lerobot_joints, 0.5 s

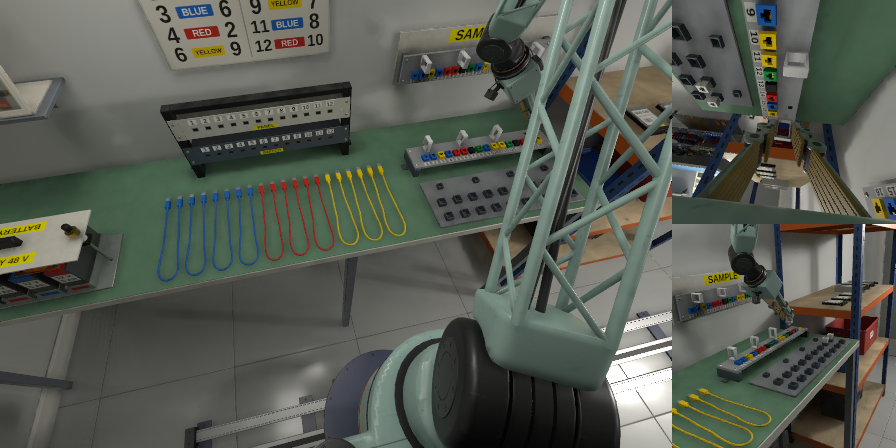R joints 28 47 104 -78 40 -47, 699 -587 970, -5 -68 -74, 100 -6 -1, 31. Torso joints 163. Base. Camera 48 195 1579, 53 -12 -84, -22 -98 0
{"j1.pos": 27.6, "j2.pos": 46.6, "j3.pos": 103.6, "j4.pos": -77.8, "j5.pos": 39.6, "j6.pos": -46.9, "grip.pos": 17, "t1.pos": 162.9, "forward.pos": 0.0, "left.pos": 0.0, "turn_left.pos": 0.0}

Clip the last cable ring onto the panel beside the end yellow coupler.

{"j1.pos": 27.2, "j2.pos": 48.0, "j3.pos": 105.6, "j4.pos": -87.3, "j5.pos": 39.1, "j6.pos": -39.1, "grip.pos": 13, "t1.pos": 163.0, "forward.pos": -0.1, "left.pos": -0.1, "turn_left.pos": 0.0}
